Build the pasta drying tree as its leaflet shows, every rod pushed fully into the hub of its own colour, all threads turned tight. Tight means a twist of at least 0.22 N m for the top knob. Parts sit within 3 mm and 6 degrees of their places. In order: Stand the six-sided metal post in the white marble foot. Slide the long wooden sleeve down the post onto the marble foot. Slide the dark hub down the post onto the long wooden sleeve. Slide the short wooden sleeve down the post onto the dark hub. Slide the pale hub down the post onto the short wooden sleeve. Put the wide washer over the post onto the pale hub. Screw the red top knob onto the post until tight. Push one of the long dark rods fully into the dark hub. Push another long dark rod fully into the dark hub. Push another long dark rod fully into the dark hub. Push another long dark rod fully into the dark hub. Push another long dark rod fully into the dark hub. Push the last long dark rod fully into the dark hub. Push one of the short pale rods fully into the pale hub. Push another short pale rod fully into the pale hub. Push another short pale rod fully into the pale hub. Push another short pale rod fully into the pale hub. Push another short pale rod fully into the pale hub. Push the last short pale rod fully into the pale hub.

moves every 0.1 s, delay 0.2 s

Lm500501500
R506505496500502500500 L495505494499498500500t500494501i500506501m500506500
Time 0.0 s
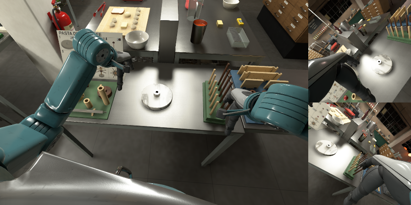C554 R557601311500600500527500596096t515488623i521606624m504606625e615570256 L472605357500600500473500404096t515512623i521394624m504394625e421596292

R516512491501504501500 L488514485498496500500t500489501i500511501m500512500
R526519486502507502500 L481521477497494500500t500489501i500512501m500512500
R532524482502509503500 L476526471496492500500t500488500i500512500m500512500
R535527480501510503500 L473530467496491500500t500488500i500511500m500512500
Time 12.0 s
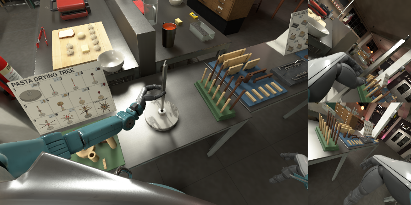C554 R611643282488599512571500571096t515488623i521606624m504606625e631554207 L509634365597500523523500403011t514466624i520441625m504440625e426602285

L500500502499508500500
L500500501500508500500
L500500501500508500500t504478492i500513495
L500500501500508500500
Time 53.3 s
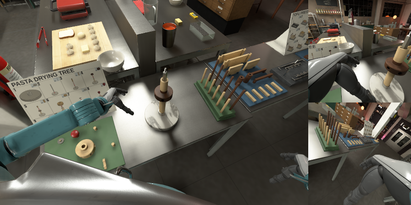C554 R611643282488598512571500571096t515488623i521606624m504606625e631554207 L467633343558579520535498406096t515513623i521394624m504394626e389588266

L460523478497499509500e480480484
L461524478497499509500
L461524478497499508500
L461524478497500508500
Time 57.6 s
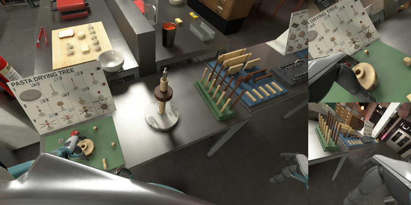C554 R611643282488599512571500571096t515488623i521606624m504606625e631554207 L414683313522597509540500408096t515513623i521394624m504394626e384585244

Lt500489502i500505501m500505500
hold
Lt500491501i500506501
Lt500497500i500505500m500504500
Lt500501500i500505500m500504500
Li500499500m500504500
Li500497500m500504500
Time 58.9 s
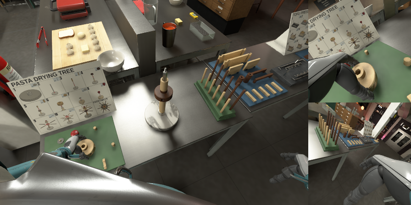C554 R611643282488599512571500571096t515488623i521606624m504606625e631554207 L414683313522597509540500408084t515503625i521402626m504404626e384585244

L500484502i499513501m501509499
L506473505500503501500i499513501e485480511
L518466512500509501500e484477522
L527462519500513501500m500509500e486478529
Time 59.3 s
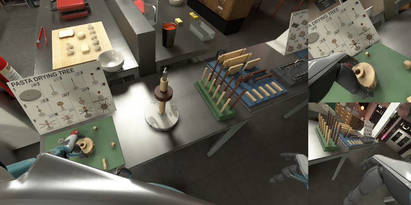C554 R611643282488599512571500571096t515488623i521606624m504606625e631554207 L415677314522597509538500408081t515500625i521404626m504405625e381580246

L531460522500515502500e489479532
L532459523500516502500
L532459522500516501500
L532459521500516500500
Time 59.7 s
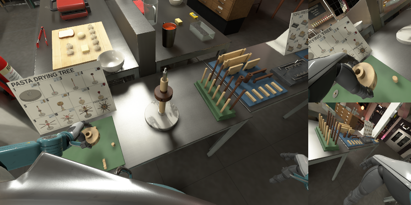C554 R611643282488599512571500571096t515488623i521606624m504606625e631554207 L428660323520598505518501402081t516500625i521404626m503405625e376571259

L532458521500517499500
L532458521500517499500
L533459521500517499500
L533459520500517498500t499479500m501509500
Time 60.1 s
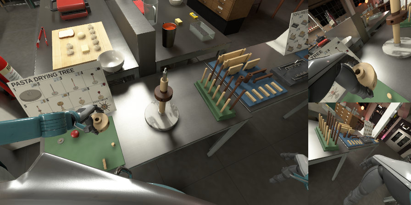C554 R611643282488599512571500571096t515488623i521606624m504606625e631554207 L442643332521598500493501400081t516500625i521404626m503405625e375564270

L533459520500517498500
L534459520500517498500
L535460520499517498500
L536461520499518498500
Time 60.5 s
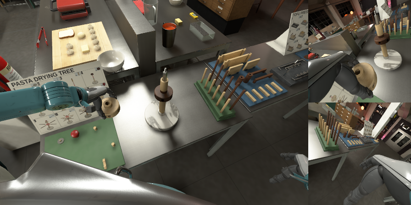C554 R611643282488599512571500571096t515488623i521606624m504606625e631554207 L456625340522597494469502405081t514501625i521405626m504405625e378563280

L537462520499518498500
L538463519499518498500
L540464519499519498500
L541466520500519498500t502479501
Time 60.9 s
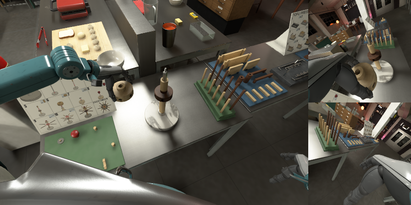C554 R611643282488599512571500570096t515488623i521606624m504606625e631554207 L472609348522597487445501417081t514501625i521405626m504405625e388567293

L542468520500519499500
L543471520500519500500
L545475520501519501500
L545479519501519502500
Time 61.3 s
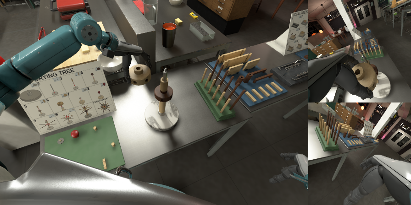C554 R611643282488599512571500570096t515488623i521606624m504606625e631554207 L490595357518596480423501436081t515501625i521405626m504405625e407568309

L545482519501519502500
L538491516502515502500
L523506509502509501500
L509514504501504500500
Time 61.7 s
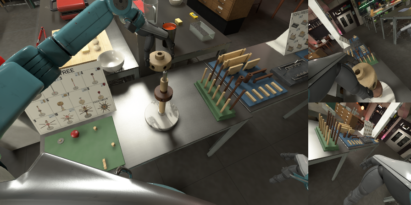C554 R611643282488599512571500570096t515488623i521606624m504606625e631554207 L508588364509597477409499459081t515501625i521405626m504405625e431561320

L502510501
hold
hold
L499505499501498500500
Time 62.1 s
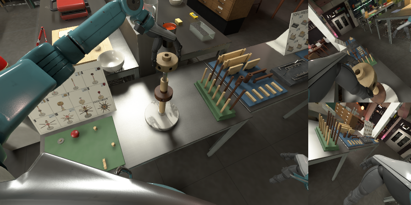C554 R611643282488599512571500571096t515488623i521606624m504606625e631554207 L511592365508597477407499463081t515501625i521405626m504405625e435562321

L499510498502497500500
L499512498501497500500
L500512498
L500512500
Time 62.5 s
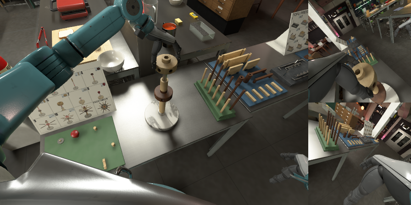C554 R611643282488599512571500571096t515488623i521606624m504606625e631554207 L511595365509597479409500460081t515501625i521405626m504405625e433565320

L499512500
L500511500
L500510500
L500507500
